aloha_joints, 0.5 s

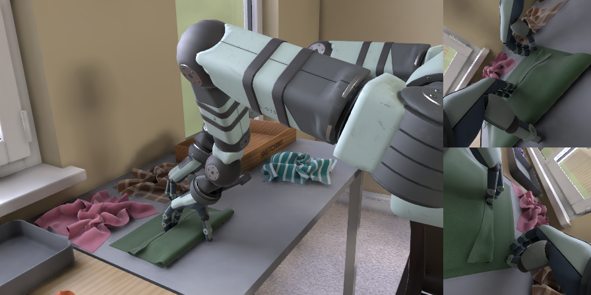R joints 97 9 39 57 10 -19 -66, 648 -57 753, 1 -2 -100, 65 76 -1, 12, tips 13 28 104, 18 51 105, 3 52 105, -10 52 102. L joints 110 -1 38 96 41 24 5, 546 44 752, 4 1 -100, -100 0 -4, 81, tips 12 11 103, 18 -90 104, 3 -90 106, -11 -90 103. Torso joints 645. Base. Camera 13 657 1223, 55 -77 -33, -82 -57 -4
[1.926, -0.014, 0.671, 1.678, 0.714, 0.418, 0.089, 1.00, 0.012, 0.011, 0.103, 0.018, -0.090, 0.104, 0.003, -0.090, 0.106, -0.011, -0.090, 0.103, 1.695, 0.158, 0.686, 0.996, 0.169, -0.337, -1.152, 0.14, 0.013, 0.028, 0.104, 0.018, 0.051, 0.105, 0.003, 0.052, 0.105, -0.010, 0.052, 0.102, 0.645, 0.000, 0.000, 0.000]

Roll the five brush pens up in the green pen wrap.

[1.925, -0.013, 0.671, 1.674, 0.712, 0.415, 0.085, 1.00, 0.012, 0.010, 0.103, 0.018, -0.088, 0.104, 0.003, -0.088, 0.106, -0.011, -0.089, 0.103, 1.685, 0.155, 0.684, 0.984, 0.165, -0.340, -1.153, 0.21, 0.013, 0.025, 0.104, 0.017, 0.055, 0.106, 0.003, 0.053, 0.105, -0.010, 0.053, 0.102, 0.645, 0.000, 0.000, 0.000]
